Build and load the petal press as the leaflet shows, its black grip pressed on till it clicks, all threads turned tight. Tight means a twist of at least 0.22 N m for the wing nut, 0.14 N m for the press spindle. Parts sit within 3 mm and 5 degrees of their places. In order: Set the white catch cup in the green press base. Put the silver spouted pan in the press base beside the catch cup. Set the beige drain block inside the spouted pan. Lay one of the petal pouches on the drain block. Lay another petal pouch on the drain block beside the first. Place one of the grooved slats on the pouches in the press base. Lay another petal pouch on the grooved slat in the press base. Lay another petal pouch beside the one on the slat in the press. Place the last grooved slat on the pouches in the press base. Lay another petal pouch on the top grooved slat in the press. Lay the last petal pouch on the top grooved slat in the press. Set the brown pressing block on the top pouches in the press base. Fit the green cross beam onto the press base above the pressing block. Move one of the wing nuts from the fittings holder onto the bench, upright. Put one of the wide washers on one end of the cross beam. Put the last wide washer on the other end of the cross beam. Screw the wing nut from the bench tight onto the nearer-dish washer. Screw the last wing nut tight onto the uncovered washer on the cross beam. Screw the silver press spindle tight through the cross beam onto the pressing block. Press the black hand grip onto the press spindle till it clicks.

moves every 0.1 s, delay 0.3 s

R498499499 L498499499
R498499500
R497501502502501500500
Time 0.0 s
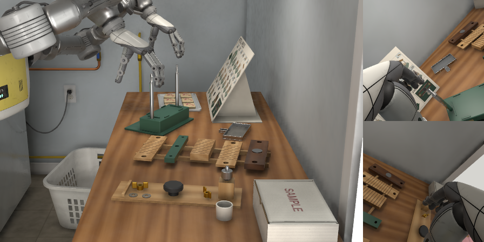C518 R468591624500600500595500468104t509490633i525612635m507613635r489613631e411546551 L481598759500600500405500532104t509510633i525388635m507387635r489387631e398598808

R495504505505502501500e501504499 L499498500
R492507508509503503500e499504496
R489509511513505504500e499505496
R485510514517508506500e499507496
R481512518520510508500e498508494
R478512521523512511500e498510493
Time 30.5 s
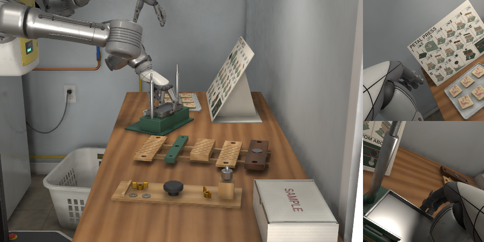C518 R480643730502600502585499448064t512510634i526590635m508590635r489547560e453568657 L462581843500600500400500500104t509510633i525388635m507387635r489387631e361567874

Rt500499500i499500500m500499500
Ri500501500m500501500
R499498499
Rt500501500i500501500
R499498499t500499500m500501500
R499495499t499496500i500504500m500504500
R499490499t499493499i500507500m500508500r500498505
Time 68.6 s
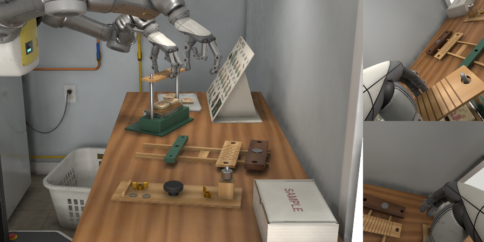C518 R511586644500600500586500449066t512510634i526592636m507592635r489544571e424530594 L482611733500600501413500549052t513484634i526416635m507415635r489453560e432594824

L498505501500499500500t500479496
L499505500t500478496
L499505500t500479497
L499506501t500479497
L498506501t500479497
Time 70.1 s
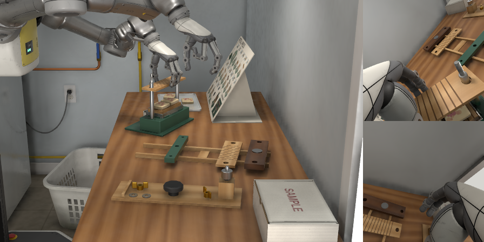C518 R511586644500600500586500449066t512510634i526592636m507592635r489544571e424530594 L482620734499600500413499549053t513484634i527416636m507415635r489453560e429600824

L499505501t500479497
L499505501t500479497
L498505500t500479497i498510499
L498505500t500478496
L499505501t500479496
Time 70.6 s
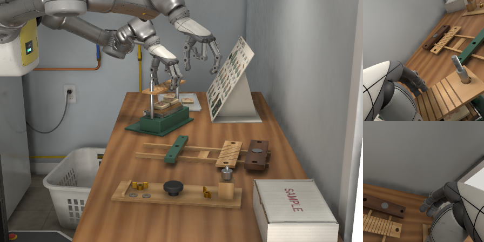C518 R511586644500600500586500449066t512510634i526592636m507592635r489544571e424530594 L482623734499600500413499549053t513484634i527416636m507415635r489453560e428601824

L499505501t500479496
L499505501t500479496
L499505501t500479496
L499505501t500479496
L498505500t500479496
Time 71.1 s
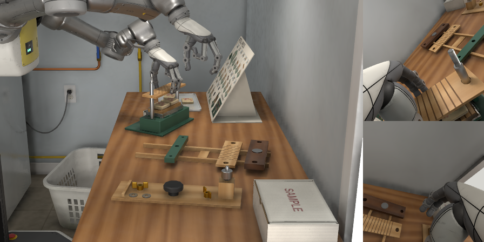C518 R511586644500600500586500449066t512510634i526592636m507592635r489544571e424530594 L482626734499600500413499549053t513484634i526415636m507415635r489453560e427603824

L498505500t500479496
L499505501t500479496
L499505501t500479496
L499505501t500479496
L499505501t500479496
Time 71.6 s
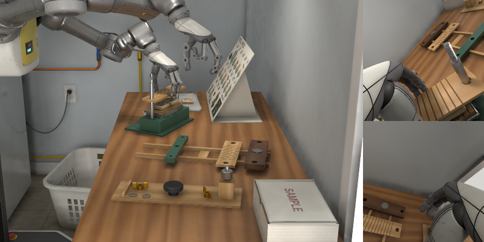C518 R511586644500600500586500449066t512510634i526592636m507592635r489544571e424530594 L482629733499600500413499549053t513484634i526415636m507415635r489453560e426605824

L499505501t500479497
L499505500t500479497
L499505500t499479496
L499505500t499479496
L498505501t499479496
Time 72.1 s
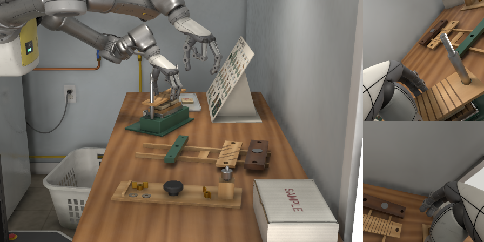C518 R511586644500600500586500449066t512510634i526592636m507592635r489544571e424530594 L482632734499600500413499549053t513484634i526415636m507415635r489453560e424606824

L498506501t499479496
L499505501t499479496
L499503500t499479496
Lt499479496
Lt499479497
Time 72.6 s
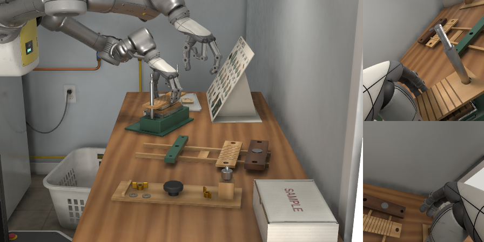C518 R511586644500600500586500449066t512510634i526592636m507592635r489544571e424530594 L482636734499600500413499549053t513484634i526415636m507415635r489453560e423608824

Lt499479497
Lt499484498i500508499m500508498
L499500501t500494500i500503500m500503500
Lt500500499i500499500m500499500
Lt500500499
L499498500t500500499i500499500m500499500e503496501
L499492500t500501500i500499500m500499500
L498486501t500502501i500497500m500497500
L496480503t499505501i500495500m500495500r500501503
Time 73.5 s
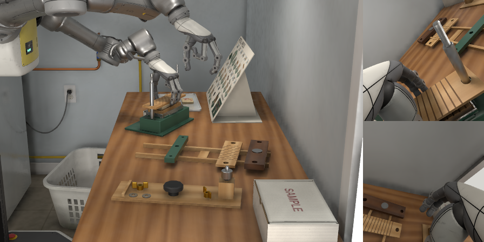C518 R511586644500600500586500449066t512510634i526592636m507592635r489544571e424530594 L482636734499600500413500549056t513486633i526414636m507414635r489453560e423608824

L492475507500498500500t500503501r500501506
L482472518500494500500t500501500m500498500r500501506
L471472529500490500500t500499500r500501505
L468478537500488500500r500502504
L473484542500487500500r500502504
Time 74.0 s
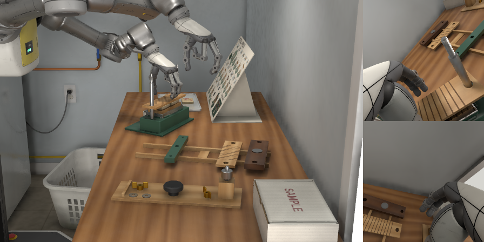C518 R512586644500600500586500449066t512510634i526592636m507592635r489544571e424530594 L480627735499600500412500547065t512491634i526409636m507409635r489454565e425603827

L487494548500487501500
L501503553501487501500
L515510554501488501500
L524514553501489500500
L530517551501490500500e480492519
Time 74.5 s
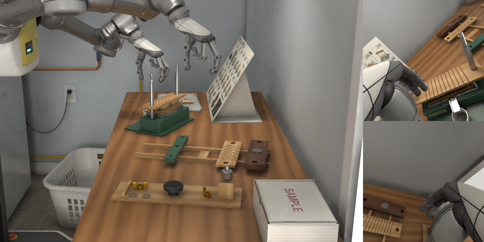C518 R511586644500600500586500449066t512510634i526592636m507592635r489544571e424530594 L469619756500600499404500527065t512490634i526409636m507409635r489457571e412601842

L532518548501490499500
L534518547500491499500
L534520546500492499500
L535521545501492499500
L534523543501492499500
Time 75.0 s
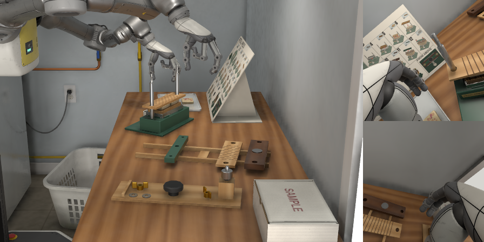C518 R511586644500600500586500449066t512510634i526592636m507592635r489544571e424530594 L481626779499600500401499511065t512490634i526409636m507409635r489457571e403598851

L532525541500492499500
L527526535500493499500
L517525522
L507521510501498499500
L501513502
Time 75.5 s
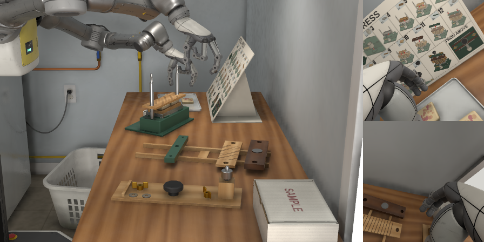C518 R512586644500600500586500449066t512510634i526592636m507592635r489544571e424530594 L501639804499600499400499495065t512490634i526409636m507409635r489457571e401599852

hold
hold
hold
hold
hold
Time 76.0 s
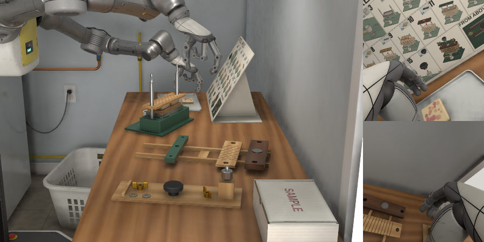C518 R511586644500600500586500449066t512510634i526592636m507592635r489544571e424530594 L504647809500600500400500492065t512490634i526409636m507409635r489457571e400602850

L499499498
hold
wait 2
L499505500t501497500i500503500m500504500
L498511500500499500500t501495500i500504500m500505500
L498519500i500504500
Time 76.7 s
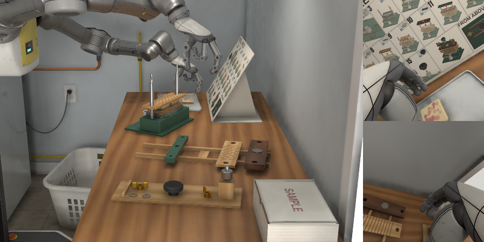C518 R511586644500600500586500449066t512510634i526592636m507592635r489544571e424530594 L504647808500600500400500492065t512490634i526409636m507409635r489457571e401602850

L499522500t500493499m500503499e499509495
L499519500t500499500m500501500
L499512500
L499505500
hold
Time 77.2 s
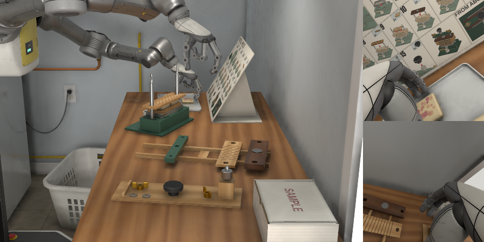C518 R511586644500600500586500449066t512510634i526592636m507592635r489544571e424530594 L504656808500600500400500491053t513483634i526413636m507414635r489457571e400606848

Lm500499500
hold
Lt500499500i500502500m500502500
Lt501495500i500506500m500505500
hold
Lt501496500i500506500m500505500
Lt500501500i499506500m499500500
Lt500499500i499502500m500501500
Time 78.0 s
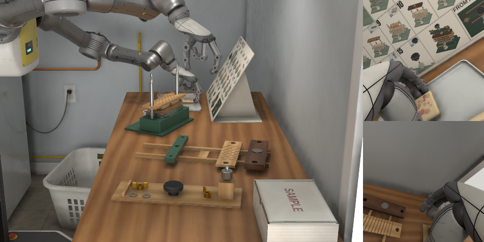C518 R511586644500600500586500449066t512510634i526592636m507592635r489544571e424530594 L504657808500600500400500491049t513482634i526416636m507417635r489457571e399607848

Lt500494499i499503499m500503499r500500499
Lt501488499i500504499m500505499r500500497
L499499500t501487498i500506499m500505499
L499494500t501488498r500500497
L498488499t501488498i499507499m500507498r500500497
L495479494t501488498r500500497
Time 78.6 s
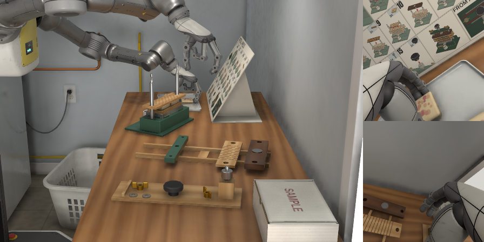C518 R511586644500600500586500449066t512510634i526592636m507592635r489544571e424530594 L504657808500600500400500491046t513481634i526419636m507419635r489457569e399606848

L490473486500501500500t501488498r500499497
L482468474500503500500t501488498m499506499r500499497
L475466464500504500500t501488498r500499497
L471465458500504500500t500488498r500499497
L470467456500504500500t500488498
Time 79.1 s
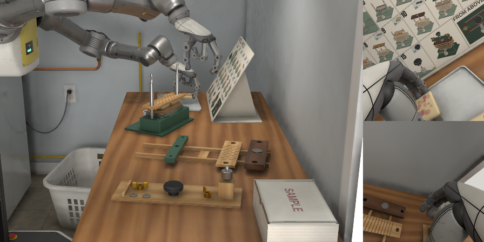C518 R511586644500600500586500449066t512510634i526592636m507592635r489544571e424530594 L501649805500600500400500492045t513481634i526419636m507419635r489456564e400604850

L469469455500504501500t500488498r500499498e514497493
L468469454500504501500t500488498r500498499e518497490
L468469454500504501500t500488498e522498486
L469470454500504501500t500488498
L470470454500505501500t500488498
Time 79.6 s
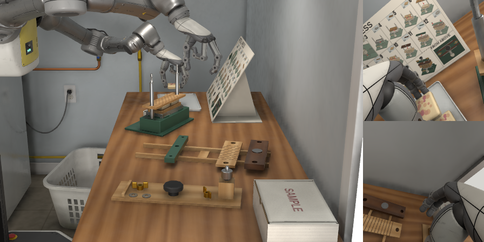C518 R511586644500600500586500449066t512510634i526592636m507592635r489544571e424530594 L487632783501600500400501499045t513481634i526419636m506419635r489454560e404602848

L471470452500506501500t500488498
L474471450500508501500t500488498
L480473450500511501500t500488498
L493480455500514501500t500488498
L507490462499517500500t500488498
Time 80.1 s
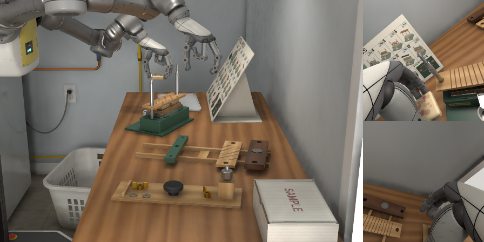C518 R511586644500600500586500449066t512510634i526592636m507592635r489544571e424530594 L473619763501600500400501506045t513481634i526419636m506419635r489453560e414603839

L525504474499520500500t500488498
L537516485499521500500t500488498
L538526493499518500500t500488498
L529531496499514500500t499488498
L516531498499508499500t499488498
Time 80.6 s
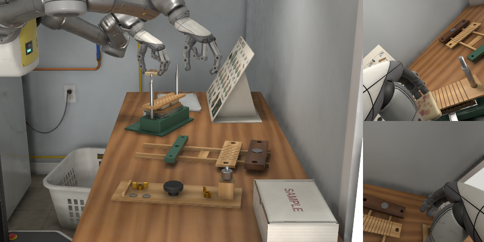C518 R511586644500600500586500449066t512510634i526592636m507592635r489544571e424530594 L475613741500600501406500535045t513481634i526419636m506419635r489453560e427600827

L506527500499503499500t499488498
L500517501t499488498
Lt499488498i500506499
Lt499488498
Lt499488498
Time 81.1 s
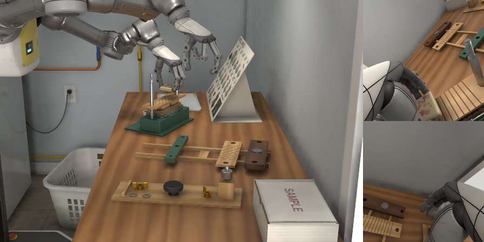C518 R512586644500600500586500449066t512510634i526592636m507592635r489544571e424530594 L486626739500600500414499550045t513481634i526419636m506419635r489453560e425603827

Lt499488498
Lt499488498
L499499501t499488498
Lt499488498
L499499501t499488498
Lt499488498
L499499501t499488498
Lt499488498
Lt499488498
L499501500t499488498
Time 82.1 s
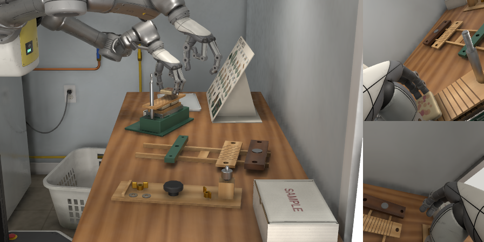C518 R511586644500600500586500449066t512510634i526592636m507592635r489544571e424530594 L486628739500600500414500550045t513481634i526419635m506419635r489453560e424604827

L500504500500501500500t498488498
L499508500t498488498
L499509501t498488498
L499508501t498488498
L499505501t498488498
Lt498488498
Lt498488498
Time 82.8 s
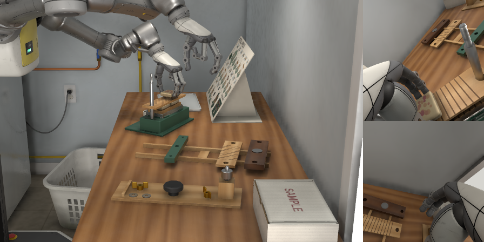C518 R511586644500600500586500449066t512510634i526592636m507592635r489544571e424530594 L486631739500600500414500551045t513481634i526419635m506419635r489453560e423606827

Lt498488498
L499499500t498488498
Lt499494499i500503499m500503499
L499498500t500499500i500501500m500501500
Lt500501500i500499500m500499500
Lm500499500
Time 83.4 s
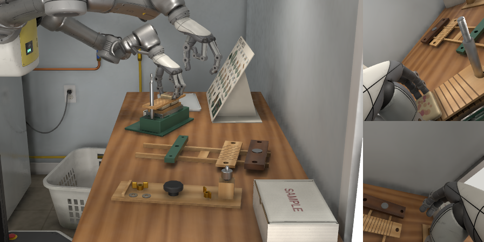C518 R511586644500600500586500449066t512510634i526592636m507592635r489544571e424530594 L486632739500600500414500551046t513481634i526419635m507419635r489453560e422606827

L499495501t500501500i500499500m500499500
L499489501i500498500m500499500e505492501
L497482501t499504500i500495500m500495500e507489502
L493475501500499500500r500502505e507488502
L482469503500497500500t500502500e505488504
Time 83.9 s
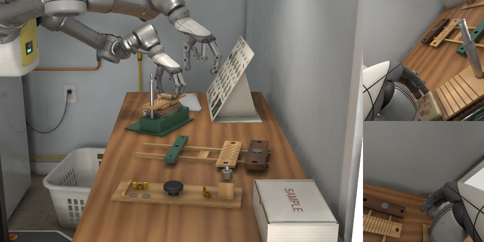C518 R511586644500600500586500449066t512510634i526592636m507592635r489544571e424530594 L486630739500600500414500551050t513483634i526417635m507417635r489453560e423605827

L467463506500495500500r500501506
L457466512500494500500r500501506
L459473520500493500500
L469485532500493501500r500501503
L483496546500493501500r500501502
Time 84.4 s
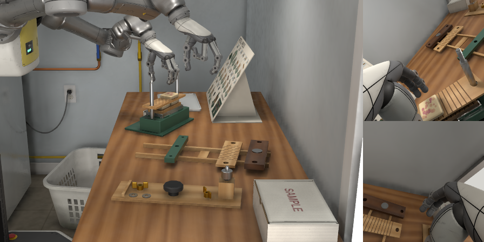C518 R511586644500600500586500449066t512510634i526592636m507592635r489544571e424530594 L474615742501600500411501546057t513486634i526413635m507412636r489455568e424599831

L495506556501493501500
L504513561501493501500
L509516561500493501500
L513518559500494500500
L515519558501495500500
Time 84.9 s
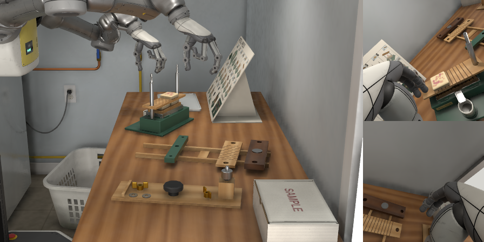C518 R511586644500600500586500449066t512510634i526592636m507592635r489544571e424530594 L467613762500600500407500535057t513486634i526413635m507412636r489457571e413597845

L517519557501495500500
L517519557501494499500
L516520557500494499500
L516522557500495499500
L516524556501495500500
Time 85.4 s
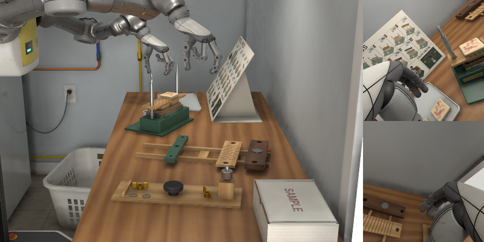C518 R511586644500600500586500449066t512510634i526592636m507592635r489544571e424530594 L475622792499600500403499526057t513486634i526413635m507412636r489457571e391592860

L515527552501495500500
L513532547501495499500
L509533536
L504531519500498499500
L501522505
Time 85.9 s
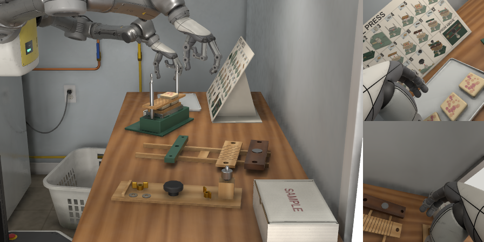C518 R511586644500600500586500449066t512510634i526592636m507592635r489544571e424530594 L483635820499600500402499517057t513486634i526413635m507412636r489457571e380589865

L500511499
L499502498501500500500
hold
L499498498
L499501499
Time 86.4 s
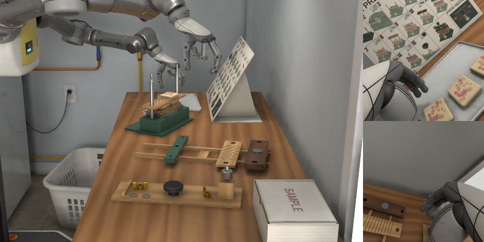C518 R511586644500600500586500449066t512510634i526592636m507592635r489544571e424530594 L485647828500600500401500515057t513486634i526413635m507412636r489457571e377594864

L498507499500499500500
L497514499
L498520499
L498521500
L499516500
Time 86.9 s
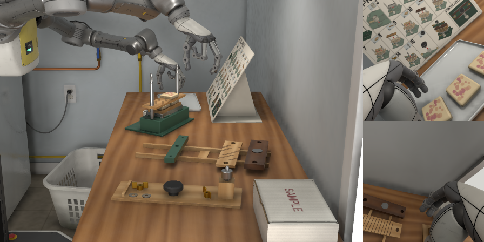C518 R511586644500600500586500449066t512510634i526592636m507592635r489544571e424530594 L485649827500600500401500514057t513486634i526413635m507412636r489457571e377595863

L499509500
hold
hold
hold
Lt500498500i499502500m500502500
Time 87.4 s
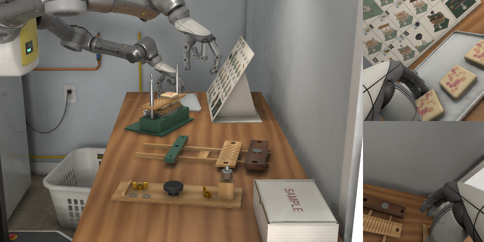C518 R511586644500600500586500449066t512510634i526592636m507592635r489544571e424530594 L485657827500600500401500514057t513486634i526413635m507413635r489457571e376600861

Lt501495500i499505500m500505500
Li500505500
Lt501496500i500505500m500505500
Lt501496500i500505500m500505500
Lt500501500i500502500m500505500
Lt500497500m500501500
Lt501492499i500503499m500502499r500500498
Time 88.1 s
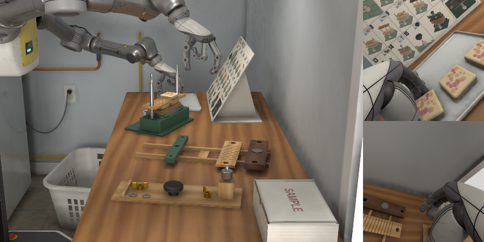C518 R511586644500600500586500449066t512510634i526592636m507592635r489544571e424530594 L485657827500600500401500514048t513482634i526418636m507418635r489457571e376600861

Lt501486498i499505499m500503499r500500497
Lt501488498m500504499r500500497
L499498499t501488498i499506499m500506499r500500497
L499494499t501488499r500500497
L500487499t501489499r500500497
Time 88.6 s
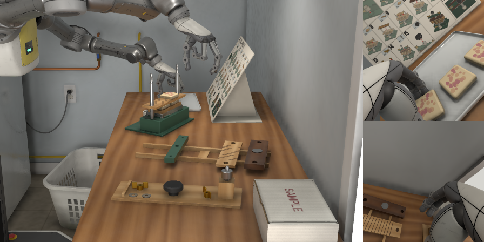C518 R511586644500600500586500449066t512510634i526592636m507592635r489544571e424530594 L485657827500600500401500514046t513481634i525419635m507418635r489457569e376600861

L506478500500503500500t501488498r500499497
L513470500500506500500t501488498r500499497
L525462500500511500500t500488498r500499497
L535457499500516500500t500488498r500499497
L542455500500519500500t500488498
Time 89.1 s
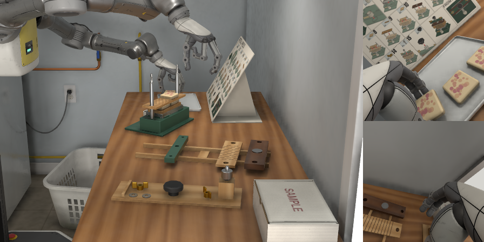C518 R511586644500600500586500449066t512510634i526592636m507592635r489544571e424530594 L486651827500600500401500517045t513481634i525419635m507419635r489456564e377598862

L541458500500519499500t500488498r500499499
L533465499500515499500t500488498r500498499
L523475499500511499500t500488498
L511486499500506500500t500488498
L503494499t500488498
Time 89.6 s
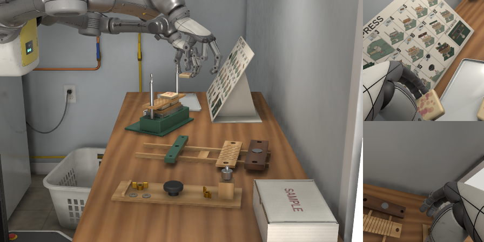C518 R512586644500600500586500449066t512510634i526592636m507592635r489544571e424530594 L505631828500600500410500544045t513481634i525419635m507419635r489454561e396584861

Lt500488498
Lt500488498
Lt500488498
Lt500488498
Lt500488498
L499499498t500488498
Lt500488498
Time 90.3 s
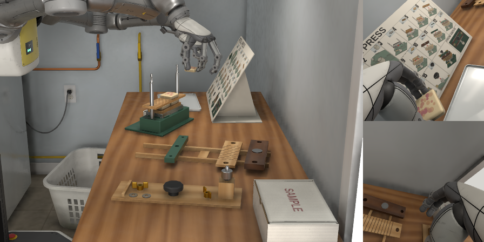C518 R511586644500600500586500449066t512510634i526592636m507592635r489544571e424530594 L510626827500600500414500550045t513481634i525419635m507419635r489453560e403581858

Lt500488498
Lt500488498
Lt500488498
L498498500t500488498i500506499 B500498500
Lt500488498 B501492500
Lt500488498 B502483500
Lt500488498 B503472500
Lt500488498 B503463500
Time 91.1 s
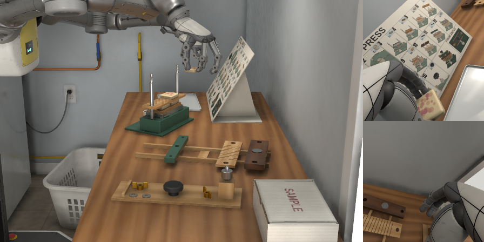C518 R511586644500600500586500449066t512510634i526592636m507592635r489544571e424530592 L510627827500600500414500550045t513481634i526419635m507419635r489453560e403581857

Lt500488498 B504455500
Lt500488498 B505447500
Lt500488498 B505441500
Lt500488498 B506436500
Lt500488498 B506432500
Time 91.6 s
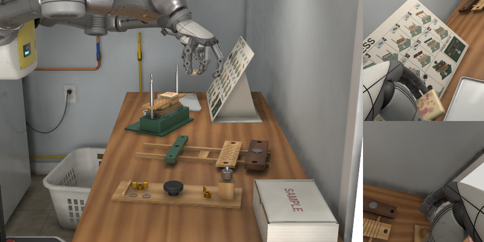C518 R513586626500600500586500449066t512510634i526592636m507592635r489544571e426530573 L511626809500600500414500550045t513481634i526419635m507419635r489453560e405581838

Lt500488498 B507428500
Lt500488498 B507426500
Lt500488498 B507426500
Lt500488498 B506428500
L499499500t500488498 B506430500
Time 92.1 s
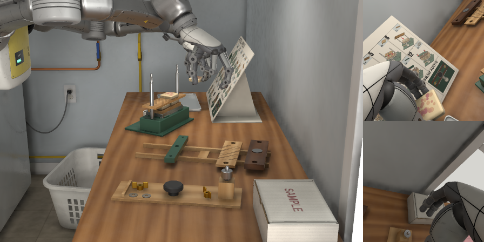C518 R516586592500600500586500449066t512510634i526592636m507592635r489544571e429530538 L514627775500600500414500550045t513481634i526419635m507419635r489453560e408581803

Lt500488498 B506434500
Lt500488498 B506438500
Lt500488498 B505444500
Lt500488498 B505451500
Lt500488498 B504460500
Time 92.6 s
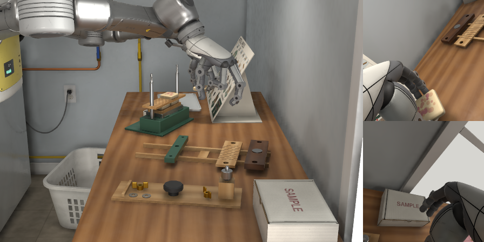C518 R519586559500600500586500449066t512510634i526592636m507592635r489544571e432530509 L517626742500600500414500550045t513481634i526419635m507419635r489453560e410581774

Lt500488498 B503468500
Lt500488498 B502478500
Lt500488498 B501487500
Lt500488498
Lt500488498
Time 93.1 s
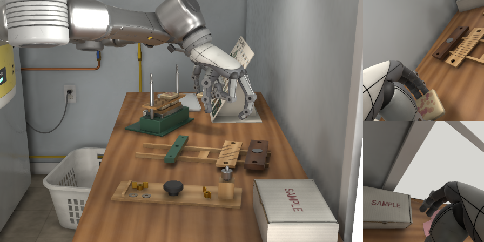C518 R521587534500600500586500449066t512510634i526592636m507592635r489544571e434530483 L520626717500600500414500550045t513481634i526419635m507419635r489453560e413581748

Lt500488498
Lt500488498
Lt500488498
Lt500488498i500505500
Lt500488498
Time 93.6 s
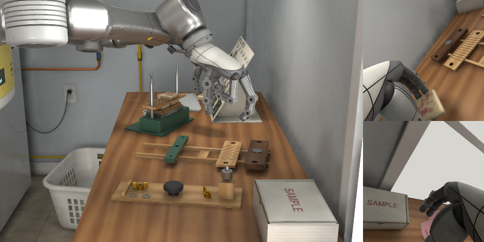C518 R521586533500600500586500449066t512510634i526592636m507592635r489544571e434530482 L520627716500600500414500550045t513481634i526419635m507419635r489453560e413581747

Lt500488498
Lt500488498i499506499
Lt500488498
L498498499t500488498
L488497502t500488498
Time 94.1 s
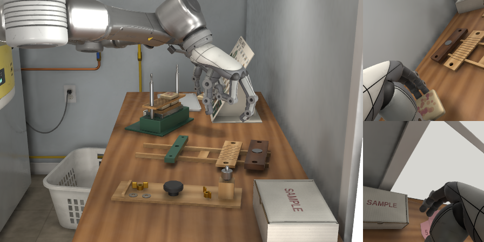C518 R521586533500600500586500449066t512510634i526592636m507592635r489544571e434530482 L520626716500600500414500550045t513480634i526419636m507419635r489453560e413581747

L476494506t500488498
L461492511t500488498
L451489513t500488498
L445489515t500488498
L444490515t500488498
